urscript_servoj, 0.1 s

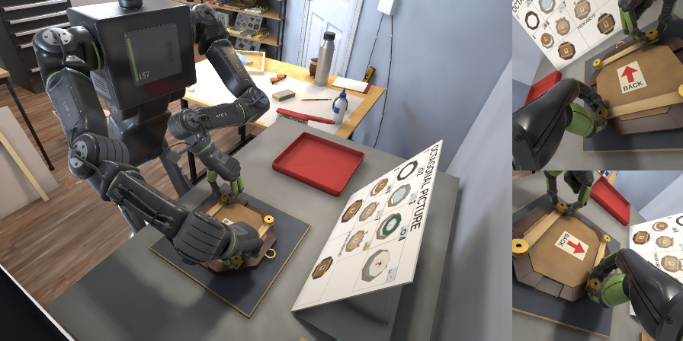R joints 65 17 -38 35 78 -90 -87, 598 -181 52, -1 0 -100, -7 100 0, 16, tips 15 30 124, 24 60 126, 6 61 126, -10 43 56, -22 42 51. L joints 53 -1 -76 95 15 -114 99, 435 -62 53, 1 -1 -100, -91 -42 0, 16, tips 14 -31 124, 24 -63 125, 6 -61 125, -10 -42 56, -22 -42 51. Torso joints 463. Base. Camera 876 -457 632, -50 59 -64, 75 67 4
servoj([1.1351, 0.2959, -0.6702, 0.6046, 1.3688, -1.5770, -1.5267]) # right
rq_move(214) # right
set_thumb([0.015, 0.030, 0.124]) # right
set_index([0.024, 0.060, 0.126]) # right
set_middle([0.006, 0.061, 0.126]) # right
set_ring([-0.010, 0.043, 0.056]) # right
set_little([-0.022, 0.042, 0.051]) # right
servoj([0.9331, -0.0146, -1.3315, 1.6646, 0.2656, -1.9959, 1.7249]) # left
rq_move(212) # left
set_thumb([0.014, -0.031, 0.124]) # left
set_index([0.024, -0.063, 0.125]) # left
set_middle([0.006, -0.061, 0.125]) # left
set_ring([-0.010, -0.042, 0.056]) # left
set_little([-0.022, -0.042, 0.051]) # left
set_torso([0.463])
set_base([0.000, 0.000, 0.0000])

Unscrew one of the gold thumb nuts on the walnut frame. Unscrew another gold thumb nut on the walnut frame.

servoj([1.1341, 0.2960, -0.6703, 0.6044, 1.3682, -1.5766, -1.5275]) # right
rq_move(253) # right
set_thumb([0.016, 0.041, 0.121]) # right
set_index([0.022, 0.054, 0.124]) # right
set_middle([0.006, 0.055, 0.124]) # right
set_ring([-0.011, 0.043, 0.056]) # right
set_little([-0.021, 0.042, 0.051]) # right
servoj([0.9352, -0.0160, -1.3295, 1.6652, 0.2659, -1.9989, 1.7243]) # left
rq_move(252) # left
set_thumb([0.017, -0.042, 0.121]) # left
set_index([0.023, -0.058, 0.124]) # left
set_middle([0.006, -0.056, 0.123]) # left
set_ring([-0.011, -0.042, 0.057]) # left
set_little([-0.021, -0.042, 0.051]) # left
set_base([0.000, 0.000, -0.0003])
